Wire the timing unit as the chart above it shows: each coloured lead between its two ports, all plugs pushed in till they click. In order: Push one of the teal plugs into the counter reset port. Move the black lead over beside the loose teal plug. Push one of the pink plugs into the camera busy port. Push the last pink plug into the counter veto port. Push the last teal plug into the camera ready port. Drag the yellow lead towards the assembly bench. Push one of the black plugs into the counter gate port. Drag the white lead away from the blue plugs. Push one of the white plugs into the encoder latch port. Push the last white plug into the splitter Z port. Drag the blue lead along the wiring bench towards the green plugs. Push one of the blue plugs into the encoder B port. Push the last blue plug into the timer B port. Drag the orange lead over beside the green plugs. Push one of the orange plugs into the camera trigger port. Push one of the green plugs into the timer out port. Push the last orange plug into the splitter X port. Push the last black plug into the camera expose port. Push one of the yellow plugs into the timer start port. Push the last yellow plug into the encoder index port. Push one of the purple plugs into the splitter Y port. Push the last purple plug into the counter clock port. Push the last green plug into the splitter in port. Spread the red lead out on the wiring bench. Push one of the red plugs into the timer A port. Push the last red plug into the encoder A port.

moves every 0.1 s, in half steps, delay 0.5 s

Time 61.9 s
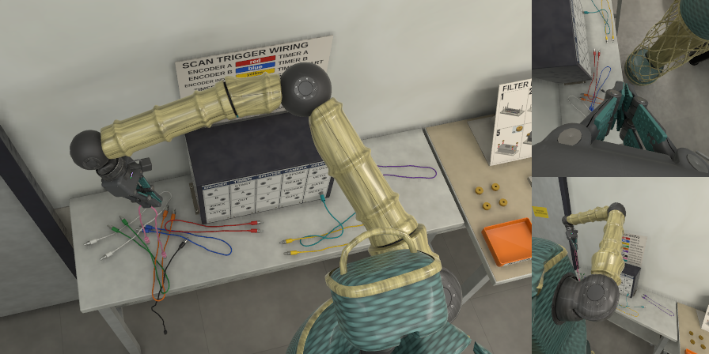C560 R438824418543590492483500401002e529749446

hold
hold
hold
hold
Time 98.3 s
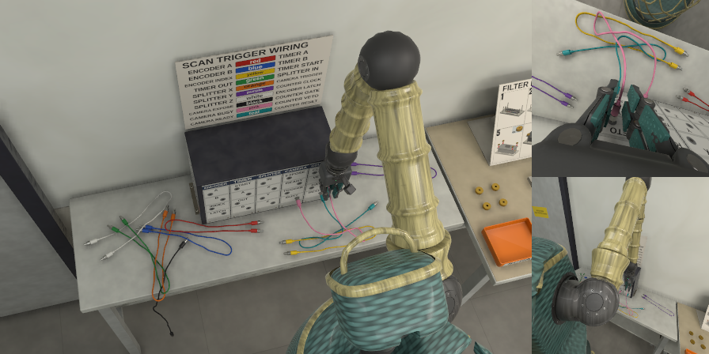C560 R561891461498600506403499476019e567715437

hold
hold
R498496508494500498500
R498492514490500497500
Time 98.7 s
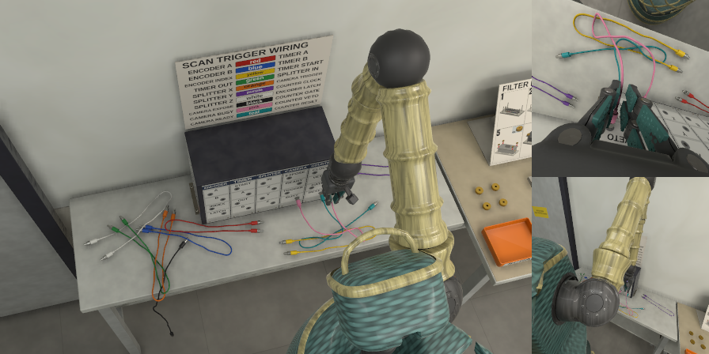C560 R561891458497599511403499476006e570715438

R494494519494500498500
R493498523
R496500520
R496500520
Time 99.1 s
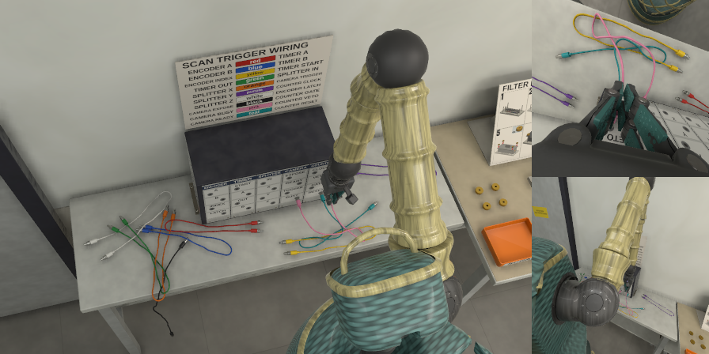C560 R561891458497600508403499476005e568715437

hold
hold
R497500511
R497500503506500502515
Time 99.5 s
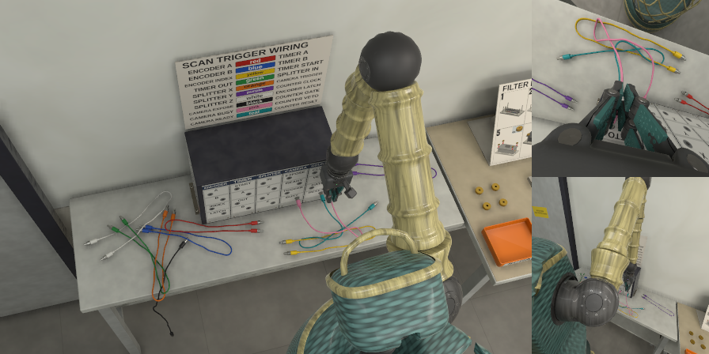C560 R561890460498600504403499476005e566715436

hold
R501500498
R501498496
R501496496
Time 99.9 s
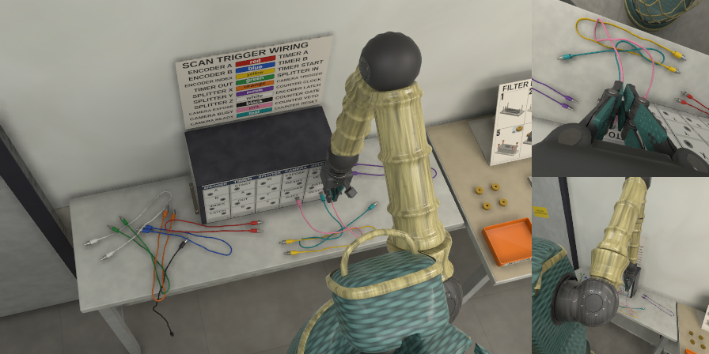C560 R561890460498600504403499476005e566715437

R500490494
R502482488
R506468481
R513456472500504500500
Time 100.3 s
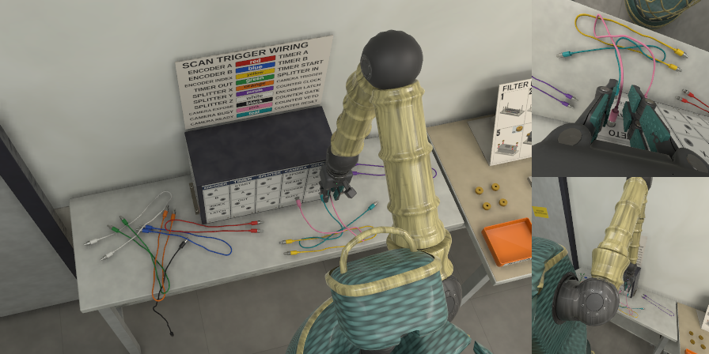C560 R561890460498600506403499476021e567714437

R533448468498516499500
R552450472498532499513
R565476493498554499500
R572510511496574499500
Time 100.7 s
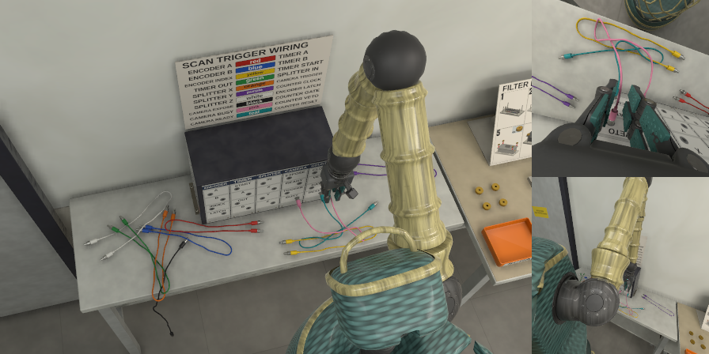C560 R561887459498600506403499476021e568712435

R572536524494582498500
R569552527494582498500
R568572525496580499500
R564592522498572499500
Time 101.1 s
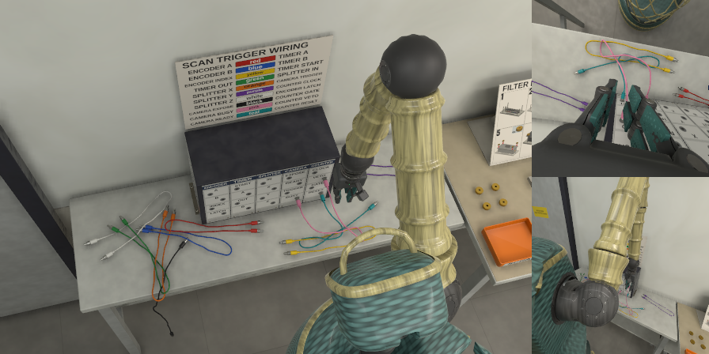C560 R572877453499600506400499501035e574702423

R549606517500546500500
R532610512500520500500
R515590505
R504560499
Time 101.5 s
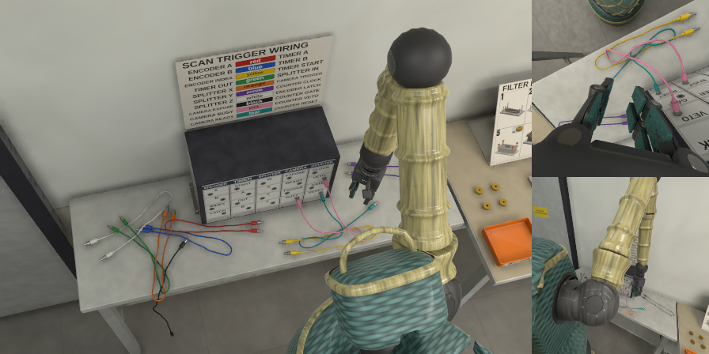C560 R586886458501600502415500553034e578708433

R499530498e539534522
R497510497e525514508
R499500498502500501500e510502501
Re504500499
